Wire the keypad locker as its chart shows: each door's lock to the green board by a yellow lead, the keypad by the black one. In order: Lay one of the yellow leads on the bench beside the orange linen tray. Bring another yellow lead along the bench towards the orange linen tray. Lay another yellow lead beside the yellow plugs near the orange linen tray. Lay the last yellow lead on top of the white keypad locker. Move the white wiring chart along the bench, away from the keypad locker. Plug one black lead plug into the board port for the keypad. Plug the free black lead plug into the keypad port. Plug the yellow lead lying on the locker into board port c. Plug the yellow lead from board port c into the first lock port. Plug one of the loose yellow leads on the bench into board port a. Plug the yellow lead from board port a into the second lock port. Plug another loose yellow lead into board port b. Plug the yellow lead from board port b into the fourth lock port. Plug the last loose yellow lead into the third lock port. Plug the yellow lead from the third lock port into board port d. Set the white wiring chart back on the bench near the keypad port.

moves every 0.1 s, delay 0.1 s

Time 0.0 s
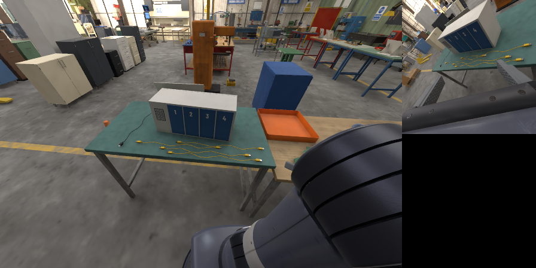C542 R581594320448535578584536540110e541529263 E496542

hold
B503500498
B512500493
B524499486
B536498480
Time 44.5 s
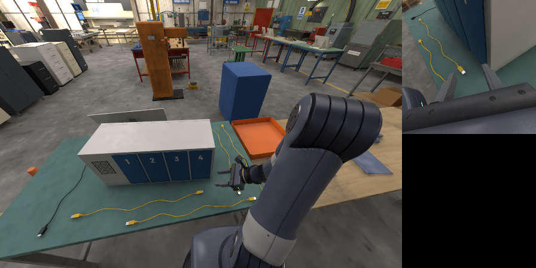C542 R519649332420557519522499597054e555536295 E496542

R455504473500488500500
R451505479500491500500
R449505483500493500500
R449506485500493500500
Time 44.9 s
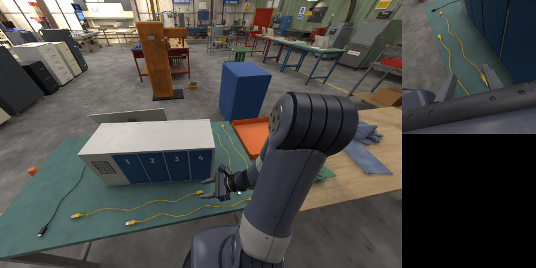C542 R500651320418557505506499600054e545536297 E496542

R449506486499493501500
R448506486499494501500
R448507486500494500500
R447507486500494500500
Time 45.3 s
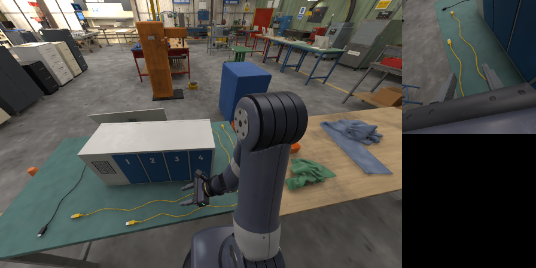C542 R478654312418557497496500600054e530537300 E496542

R447506486500494500500
R448506486500494500500
R448506486500494501500
R448507486500494501500
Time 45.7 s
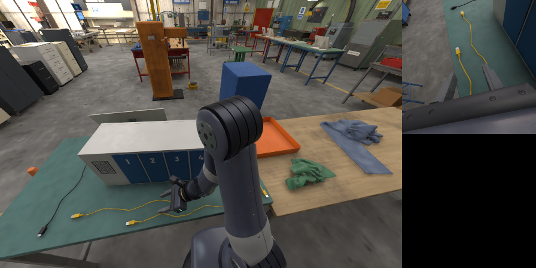C542 R455657305419558489487500599054e514540298 E496542

R451510486500495501500
R457513487500496501500
R467515490500496500500
R477516493
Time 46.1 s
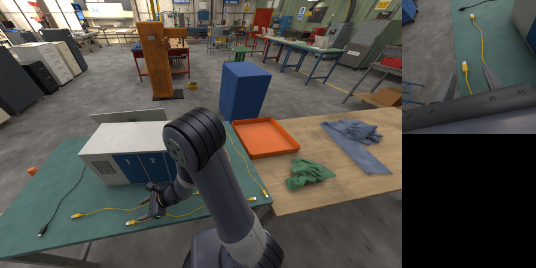C542 R435662298420557483479500598054e499546296 E496542

R486515496500499501500
R493512498
R497507500
hold
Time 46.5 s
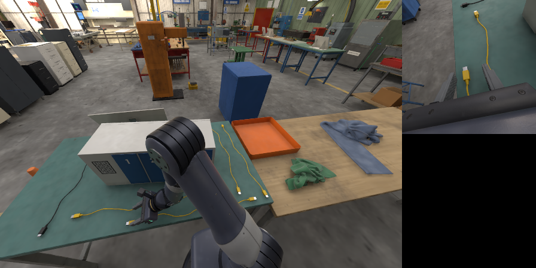C542 R428668296420557481476500597054e490552298 E496542

R501500500
hold
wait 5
R501500500500500500479
R500502498
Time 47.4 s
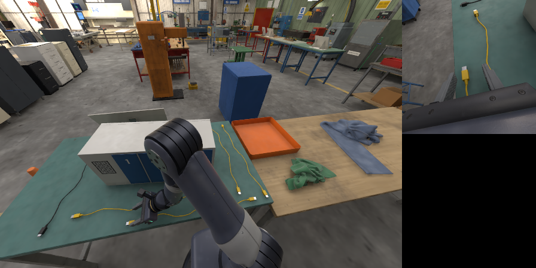C542 R427669296420557481476500597053e489553298 E496542

R499503497
R499504496
R499504496
R499503496
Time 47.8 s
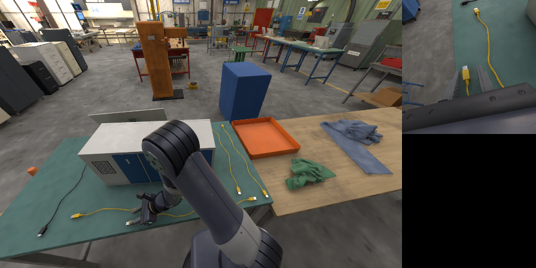C542 R427671295420557481476500597033e488554298 E496542

R499503496
R499503496500501500500
R499503496
R500504496
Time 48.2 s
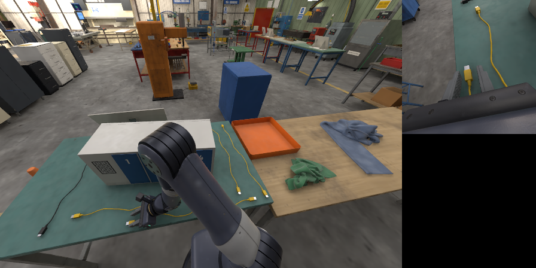C542 R426672293420557481477500597033e486556297 E496542

R500505497
R500504499
R500504499
R500505499
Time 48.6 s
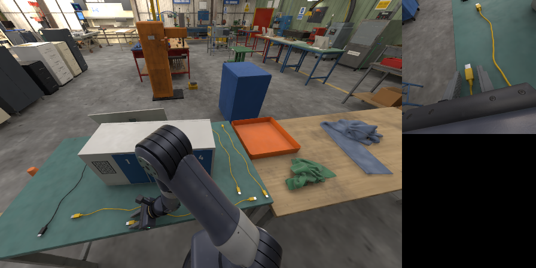C542 R425674292420557481477500597033e484557297 E496542

R500505499
R500505499
R501499500
hold
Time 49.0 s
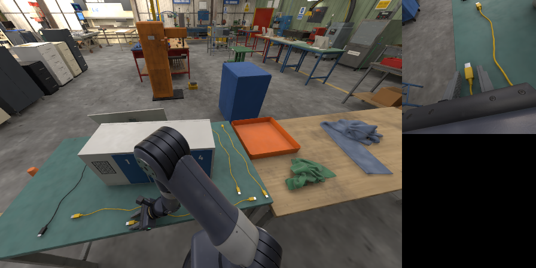C542 R425676292420557481477500597033e482559298 E496542

hold
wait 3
R500499499500500500467
hold
hold
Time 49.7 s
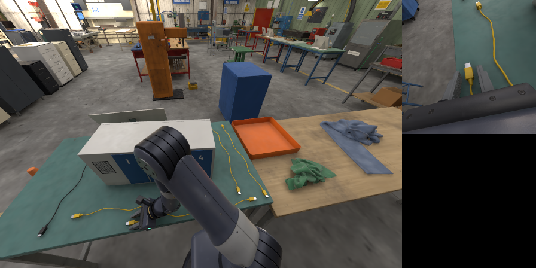C542 R425676292420557481477500597033e483559298 E496542

R501500500
hold
hold
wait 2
R502495500
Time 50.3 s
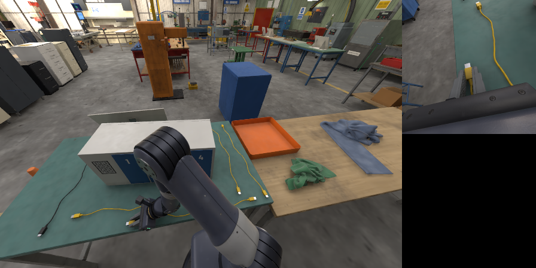C542 R425676292420557481477500597015e483559298 E496542

R503488500
R504479501
R507470502
R512462505500501500500
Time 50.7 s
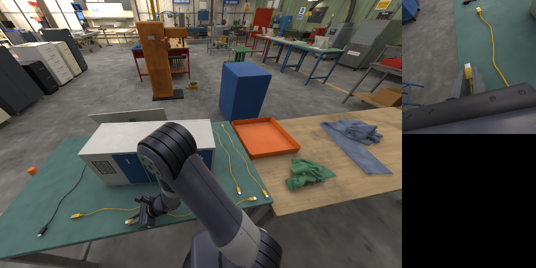C542 R426669292420557481477500597015e487554296 E496542

R516456508500502500500
R520454511500503500500
R523453514500505500500
R525454515500505500500
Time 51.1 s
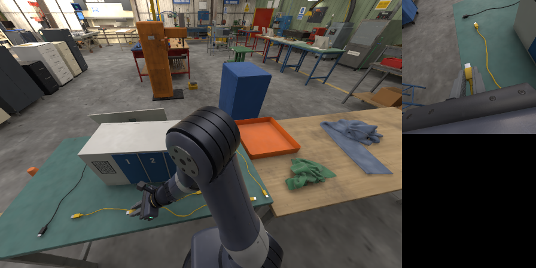C542 R433650297419557485481500598015e505540288 E496542

R526455516500505500500
R527455518500506501500
R528456518500506501500
R529456517500505501500
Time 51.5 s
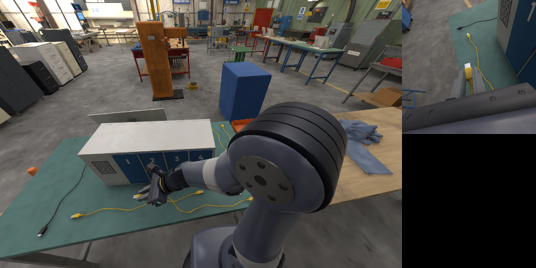C542 R444631304418556492490500599015e527531276 E496542

R530455518500505502500
R530456518500505503500
R530457518500506503500
R530456518500506503500
